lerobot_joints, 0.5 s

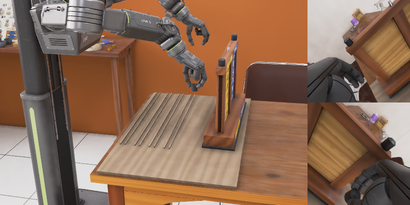R joints 105 45 -116 112 55 -60 80, 551 -159 994, 1 -1 -100, 100 1 1, 15, tips 13 25 104, 20 52 106, 5 52 105, -8 35 47, -18 35 43. L joints 102 66 -106 132 47 -68 78, 487 214 1035, 12 0 -99, -99 -1 -12, 32, tips 13 -17 105, 20 -61 105, 5 -61 105, -8 -34 55, -18 -32 50. Torso joints 751. Base. Camera 828 -1475 1479, -28 88 -38, 96 29 -3
{"right_j1.pos": 105.1, "right_j2.pos": 44.8, "right_j3.pos": -116.2, "right_j4.pos": 111.8, "right_j5.pos": 55.2, "right_j6.pos": -59.8, "right_j7.pos": 80.0, "right_grip.pos": 18, "right_thumb_x.pos": 12.7, "right_thumb_y.pos": 24.7, "right_thumb_z.pos": 104.3, "right_index_x.pos": 20.1, "right_index_y.pos": 52.0, "right_index_z.pos": 105.5, "right_middle_x.pos": 5.4, "right_middle_y.pos": 52.2, "right_middle_z.pos": 105.3, "right_ring_x.pos": -8.2, "right_ring_y.pos": 35.4, "right_ring_z.pos": 47.3, "right_little_x.pos": -18.3, "right_little_y.pos": 34.7, "right_little_z.pos": 43.2, "left_j1.pos": 102.1, "left_j2.pos": 65.6, "left_j3.pos": -106.0, "left_j4.pos": 132.1, "left_j5.pos": 47.0, "left_j6.pos": -68.4, "left_j7.pos": 77.8, "left_grip.pos": 40, "left_thumb_x.pos": 12.6, "left_thumb_y.pos": -16.6, "left_thumb_z.pos": 104.7, "left_index_x.pos": 19.7, "left_index_y.pos": -61.2, "left_index_z.pos": 105.3, "left_middle_x.pos": 5.2, "left_middle_y.pos": -61.4, "left_middle_z.pos": 105.1, "left_ring_x.pos": -8.4, "left_ring_y.pos": -33.9, "left_ring_z.pos": 55.4, "left_little_x.pos": -17.6, "left_little_y.pos": -32.3, "left_little_z.pos": 50.0, "t1.pos": 750.7, "forward.pos": 0.0, "left.pos": 0.0, "turn_left.pos": 0.0}

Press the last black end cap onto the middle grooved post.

{"right_j1.pos": 110.1, "right_j2.pos": 24.8, "right_j3.pos": -107.7, "right_j4.pos": 101.8, "right_j5.pos": 67.9, "right_j6.pos": -69.4, "right_j7.pos": 83.1, "right_grip.pos": 0, "right_thumb_x.pos": 14.5, "right_thumb_y.pos": 41.2, "right_thumb_z.pos": 98.7, "right_index_x.pos": 19.0, "right_index_y.pos": 43.1, "right_index_z.pos": 102.7, "right_middle_x.pos": 5.0, "right_middle_y.pos": 44.0, "right_middle_z.pos": 101.7, "right_ring_x.pos": -8.3, "right_ring_y.pos": 35.6, "right_ring_z.pos": 47.1, "right_little_x.pos": -17.8, "right_little_y.pos": 34.0, "right_little_z.pos": 43.8, "left_j1.pos": 91.4, "left_j2.pos": 72.7, "left_j3.pos": -115.7, "left_j4.pos": 133.5, "left_j5.pos": 33.7, "left_j6.pos": -60.2, "left_j7.pos": 80.5, "left_grip.pos": 40, "left_thumb_x.pos": 12.8, "left_thumb_y.pos": -16.1, "left_thumb_z.pos": 105.2, "left_index_x.pos": 19.7, "left_index_y.pos": -60.6, "left_index_z.pos": 105.2, "left_middle_x.pos": 5.2, "left_middle_y.pos": -61.4, "left_middle_z.pos": 105.1, "left_ring_x.pos": -8.5, "left_ring_y.pos": -34.0, "left_ring_z.pos": 55.0, "left_little_x.pos": -18.0, "left_little_y.pos": -32.4, "left_little_z.pos": 49.4, "t1.pos": 751.5, "forward.pos": 0.0, "left.pos": 0.0, "turn_left.pos": 0.0}
